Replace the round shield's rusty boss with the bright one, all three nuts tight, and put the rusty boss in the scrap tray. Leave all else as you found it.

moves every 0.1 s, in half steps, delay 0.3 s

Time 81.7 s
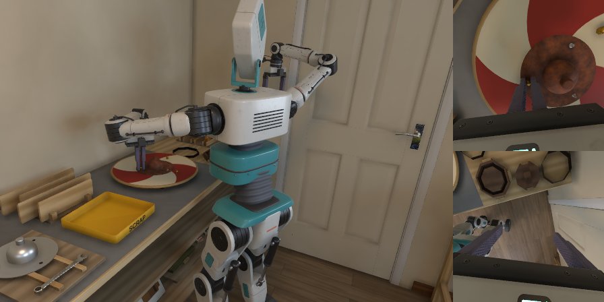C520 R565583688500600500574500567128e618529636 L401662609500600500574500567012e403590534

L502500500500384500500e500502500
L502500500500384500500
L502500500500384500500
L502500500500384500500
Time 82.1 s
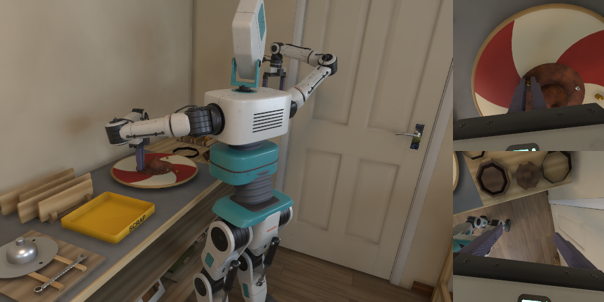C520 R565583688500600500574500567128e618529636 L401662609500600500497500600012e403592534

L502500500500382500500
L502500500500390500510
L500500500500432500508
hold
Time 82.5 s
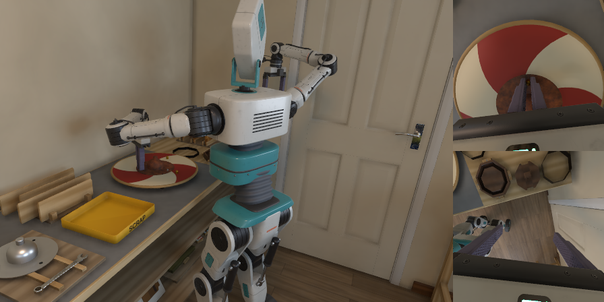C520 R565583688500600500574500567128e618529636 L401662609500600500428500570012e403593534

hold
hold
hold
hold
